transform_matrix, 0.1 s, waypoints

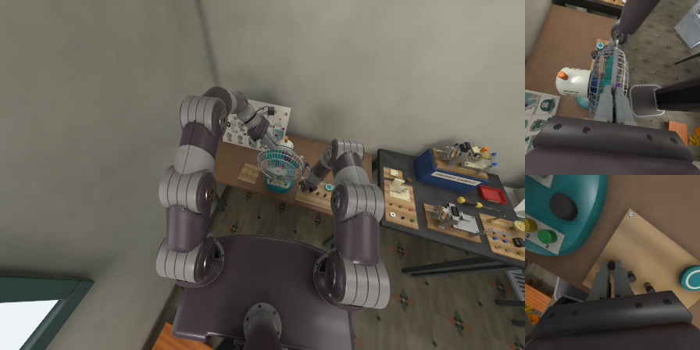R 513 -168 34, 15 10 -98, 53 -85 0, 12. L 538 28 342, -13 -62 -77, -98 20 1, 8. Base. Camera 15 7 902, 54 7 -84, 12 -99 0
right matrix: 0.835 0.530 0.151 0.513 0.521 -0.848 0.096 -0.168 0.179 -0.002 -0.984 0.034; gripper: 0.012
left matrix: -0.150 -0.980 -0.133 0.538 -0.757 0.200 -0.622 0.028 0.636 0.007 -0.772 0.342; gripper: 0.008
base: 0.000 0.000 0.000

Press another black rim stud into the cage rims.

right matrix: 0.764 0.622 0.171 0.518 0.620 -0.781 0.071 -0.203 0.178 0.052 -0.983 0.101; gripper: 0.000
left matrix: -0.153 -0.979 -0.136 0.537 -0.758 0.204 -0.619 0.030 0.634 0.008 -0.773 0.342; gripper: 0.000
